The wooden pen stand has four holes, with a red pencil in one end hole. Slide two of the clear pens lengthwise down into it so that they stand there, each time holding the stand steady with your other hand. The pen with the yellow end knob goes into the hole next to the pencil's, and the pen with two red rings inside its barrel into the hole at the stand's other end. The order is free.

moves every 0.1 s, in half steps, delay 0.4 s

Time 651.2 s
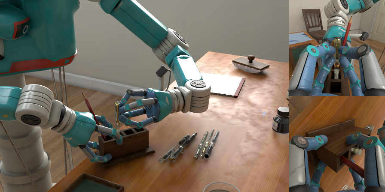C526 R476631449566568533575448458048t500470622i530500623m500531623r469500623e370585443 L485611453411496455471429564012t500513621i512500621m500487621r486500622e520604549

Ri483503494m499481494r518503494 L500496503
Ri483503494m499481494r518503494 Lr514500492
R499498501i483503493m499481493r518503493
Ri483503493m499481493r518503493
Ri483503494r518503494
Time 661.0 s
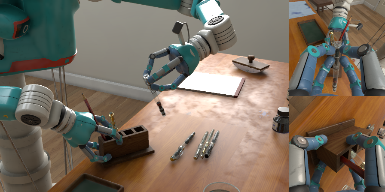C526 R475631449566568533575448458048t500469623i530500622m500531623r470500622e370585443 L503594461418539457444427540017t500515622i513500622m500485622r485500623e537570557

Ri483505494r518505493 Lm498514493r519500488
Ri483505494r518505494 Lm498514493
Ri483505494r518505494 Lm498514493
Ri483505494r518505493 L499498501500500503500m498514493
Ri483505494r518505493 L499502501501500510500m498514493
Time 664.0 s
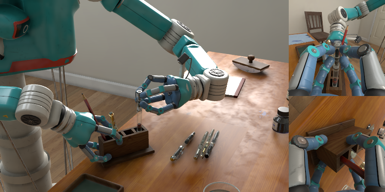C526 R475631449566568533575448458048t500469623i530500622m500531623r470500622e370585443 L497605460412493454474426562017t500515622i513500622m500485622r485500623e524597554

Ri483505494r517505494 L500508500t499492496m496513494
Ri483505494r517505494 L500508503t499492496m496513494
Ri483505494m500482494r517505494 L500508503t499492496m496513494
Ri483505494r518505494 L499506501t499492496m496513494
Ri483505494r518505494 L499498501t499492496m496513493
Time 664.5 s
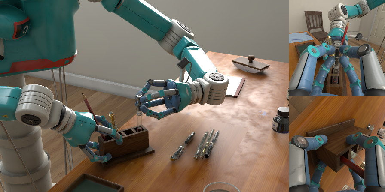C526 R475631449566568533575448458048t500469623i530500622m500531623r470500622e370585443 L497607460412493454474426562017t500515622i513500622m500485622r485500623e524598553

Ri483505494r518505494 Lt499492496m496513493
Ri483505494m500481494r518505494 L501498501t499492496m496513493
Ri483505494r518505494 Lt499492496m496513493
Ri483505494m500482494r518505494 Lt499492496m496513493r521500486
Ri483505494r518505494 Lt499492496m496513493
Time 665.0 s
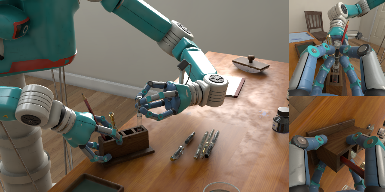C526 R476631449566568533575448458048t500469623i530500622m500531623r470500622e370585443 L497608460412493454474426562017t500515622i513500622m500485622r485500623e524598553

Ri483505494m500481494r518505494 Lt499494498i491500496m497509496r515500491
Ri483505494m500481493r518505493 Lt500498499i497500499m499503499r505500498
Ri483505494r518505493 Lt500501500i501500500m500499500r499500500
Ri483505494r518505494 Lt500502500i502500500m500498500r496500501
Ri483505494m500482494r518505494 Lt500503499i503500499m500497499r496500500
Ri483505494r518505494 Lt500504500i505500500m500495500r494500500
Ri483505494r518505494 Lt500506500i507500500m500493501r493500500
Ri483505494r518505494 Lt500504501m500495501
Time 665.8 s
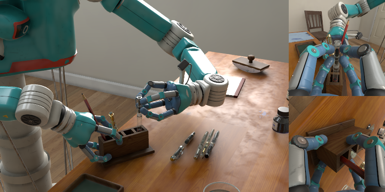C526 R475631449566568533575448458048t500469623i530500622m500531623r470500622e370585443 L497608460412493454474426562020t500517622i515500623m500483622r484500623e524598553

Ri483505494r518505494 Lr497500500
Ri483505494r518505494 Lt500501501m500499501
Ri483505494r518505494 L503496503i501500500
Ri483505494r518505494 L515498510
Ri483505494r518505493 L531500517
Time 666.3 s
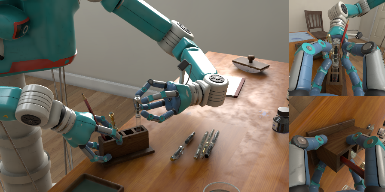C526 R476631449566568533575448458048t500469623i530500622m500531623r470500623e370585443 L497609460412493454473426562031t500522622i521500623m500477622r477500623e524598553

Ri483505494r518505493 L541500522
Ri483505494r518505494 L544500525
Ri483505494r517505494 L538500522
Ri483505494r517505494 L530500516
Ri483505494r518505494 L514498509
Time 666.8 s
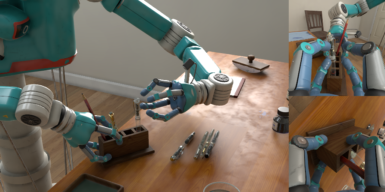C526 R475631449566568533575448458048t500469623i530500622m500531623r470500622e370585443 L502609462412493454473426562034t500524623i523500623m500476623r476500623e524597553

Ri483505494r518505494
Ri483505494r518505494
Ri483505494r518505494
Rt500506498i488503496m500487496r513503496 L501496501504500499500t500505500i506500500m500495500r495500500
Rt500502499i496501499m500496499r504501499 L510486502517500497500t500514500i514500500m500487500r486500500
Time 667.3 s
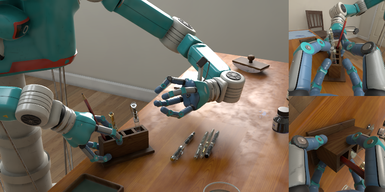C526 R476631449566568533575448458048t500469623i530500622m500531623r470500622e370585443 L509609466412493454473426562034t500524623i523500623m500476623r476500623e525596554

Rt500499500i501500500m500501500r499500500 L516478502534500495500t500518500i518500500m500482500r482500500
Rt500498500i502500500m500502500r498500500 L510482502551498495500
Rt500497500i503500500m500503500r497500500 L499488501564496494500i509500500
Rt500496500i505500500m500505500r496500500 L494492500569492491500e537412512
R496494499t500490500i510500500m500510500r490500500 L494492500571488490500e535402505
R482480493t500492500i510500500m500508500 L493492501569482491500
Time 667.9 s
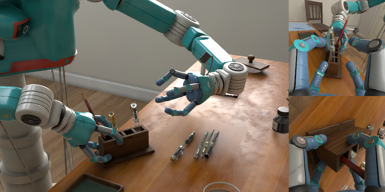C526 R476631449566568533575448458051t500468623i531500623m500532623r468500623e370585443 L512607466412504453471417548060t500538623i536500623m500464624r464500623e529591555

R463460483i506500500r494500500 L492490500568476490500
R445440472m500502500 L490492498567472488500
R433432468 L493492498567470488500
R423442469 L493492498565464487500
R421460476 L487500496561462485500
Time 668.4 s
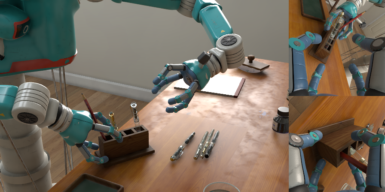C526 R473629448565568533575448458069t500459623i541500623m500541623r459500623e368585442 L510606466419539457463408486070t500542623i542500623m500458623r458500623e538568557

R432482485 L475524491554460484500
R451498492e451500487 L466548485547462485500
R475502497e473500493 L465552484536468488500
L469542485524476490500
L482522493
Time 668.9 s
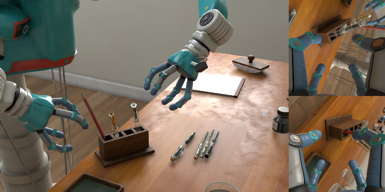C526 R454615440566568533575448458071t500458623i542500623m500542623r458500623e350581431 L508607465438572468467439428070t500542623i542500623m500458623r458500623e541546552

L494506500
L500498503500498500500
hold
hold
L492514491
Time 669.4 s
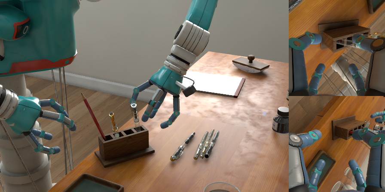C526 R449616439565568533575448458071t500458623i542500623m500542623r458500623e343582429 L501618462451583474480460410070t500542623i542500623m500458623r458500623e542551543

L482530484
L478536483
L480532486500502500500
L482530490
L482528493500500500500
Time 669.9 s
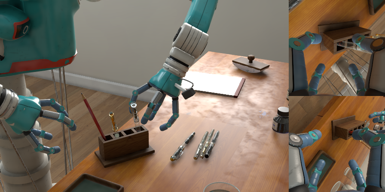C526 R449616439565568533575448458071t500458623i542500623m500542623r458500623e343582429 L500620461451583474481460410070t500542623i542500623m500458623r458500623e542553543

L490516496
L496504499
hold
hold
Lt500496500i496500500m500504500r504500500
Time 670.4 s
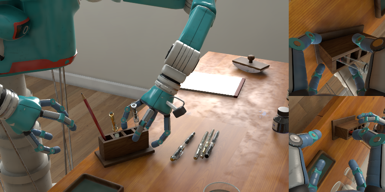C526 R449616439565568533575448458071t500458623i542500623m500542623r458500623e343582429 L495629457450583474480461410070t500542623i542500623m500458623r458500623e541562538

L500496503t500488500i488500500m500512500r512500500
Lt500488500m500512500
Lt500488500i488500500m500512500r512500500
Lt500488500i488500500m500513500r497500500
Lt500494498i492500498m500509497r508500498
Lt500485493i477500490m500524489r525500490
Lt500476486i465500479m500537478r540500479
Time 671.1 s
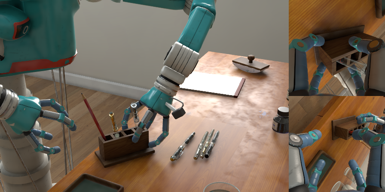C526 R449616439565568533575448458071t500458623i542500623m500542623r458500623e343582429 L495629457450583474480461410054t500533623i534500623m500466624r465500623e541563537

Lt500474486i463500478m500538477r540500478
Lr538500479
L500492500
L500472500
L503452503500502500500
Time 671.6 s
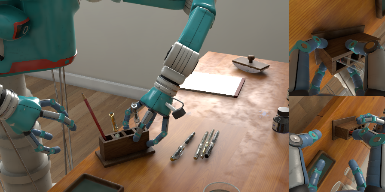C526 R449616439565568533575448458071t500458623i542500623m500542623r458500623e343582429 L495629457451583474480461410045t500528623i530500623m500470623r468500623e541563537

L517448514500508500500
L535458527499516501500
L563476545499528501500
L584490558500538500500
L594496565500542500500
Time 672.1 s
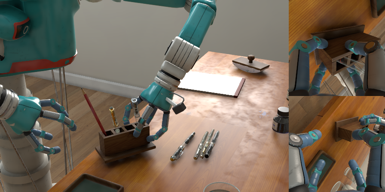C526 R449616439565568533575448458071t500458623i542500623m500542623r458500623e343582429 L495625457451583475480461410044t500527622i529500623m500470623r468500622e541560538

L595498569499544501500
L598500572499546501500
L598500569500544500500
L597498568500544500500
L598498569500546500500
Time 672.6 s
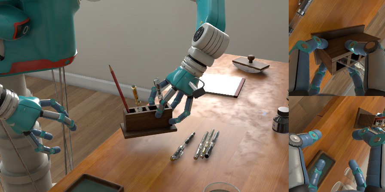C526 R449616439565568533575448458071t500458623i542500623m500542623r458500623e343582429 L513620470446583489457461419043t500527622i529500623m500470623r468500622e542552545

L594500568500544500500
L587502563500542500500t500476487i464499479m499537478r537499480
L570508552500536500500i464499479m499537478r538499479
L552516536500528500500i464499479m499537478r538499479
L528528520501522499500i464499479m499537478r538499479
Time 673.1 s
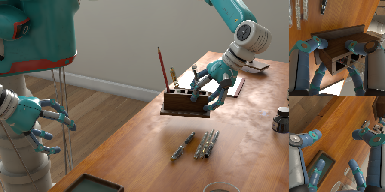C526 R449616439565568533575448458071t500458623i542500623m500542623r458500623e343582429 L539620489445583511428460443043t500527622i529500623m500470623r468500622e541552546

L508536509501514499500i464499479m499537478r538499480
L500528500500508500500t500476488i464499479m498537478r538499479
L500518500i464499479m498537478r538499479
L500510500i464499479m498537478r538499479
L499508501i464499479m498537478r538499479
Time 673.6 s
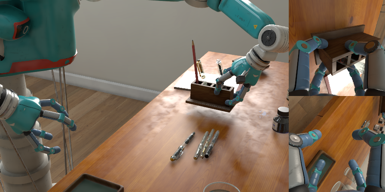C526 R449616439565568533575448458071t500458623i542500623m500542623r458500623e343582429 L556624501451583527415460467043t500527622i529500623m500470623r468500622e541557542

Li464499479m498537478r538499479
Li464498479m498537478r538498479
R500498503 Li464498479m498537478r538498479
Li464498479m498537478r538498479
L500496500500500500500i464498479m498537478r538498479
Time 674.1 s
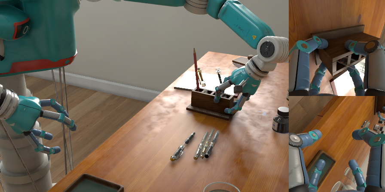C526 R449616439565568533575448458071t500458623i542500623m500542623r458500623e343582429 L556630501452583529413460470044t500527622i529500622m500470623r468500622e541560540

Li464498479m498537478r538498479
Li464498479m498537478r538498479
Li464498479m498537478r538498479
L500498503t500479490i468498483m498533482r533498483
Lt500491497i485499495m499515495r515499495
Lt500501500i501500500m500499500r499500500
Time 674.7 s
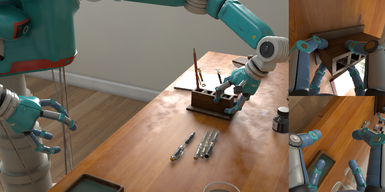C526 R449616439565568533575448458071t500458623i542500623m500542623r458500623e343582429 L556630501452583529413461470044t500527622i529500622m500470623r468500622e541560540

Lt500502500i502500500m500498500r498500500
Lt500502500i502500500m500497500r497500500
Lt500503500i503500500m500497500r497500500
Lt500511500i510500500m500490500r490500500
Lt500513500i512500500m500489500r489500500
Lt500509500i508500500m500492500r493500500
Lm500497500r499500500
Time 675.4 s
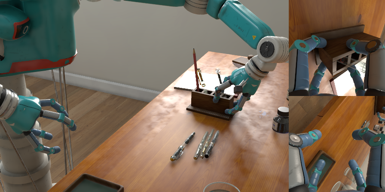C526 R449616439565568533575448458071t500458623i542500623m500542623r458500623e343582429 L556630501452583529413461470050t500531623i532500623m500467623r465500623e541560540

hold
L506486497
L517470492
L530454485499500499500
L538442476497500497500
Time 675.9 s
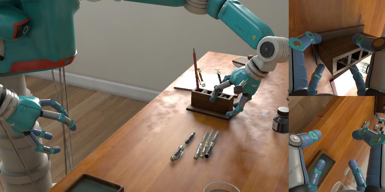C526 R449616439565568533575448458071t500458623i542500623m500542623r458500623e343582429 L556630501452583529413461470071t500542623i542500623m500457623r456500623e541560540

L547444471494500491500
L551456470492500486500
L547468474492500486500
L536478479493500487500
L520488489
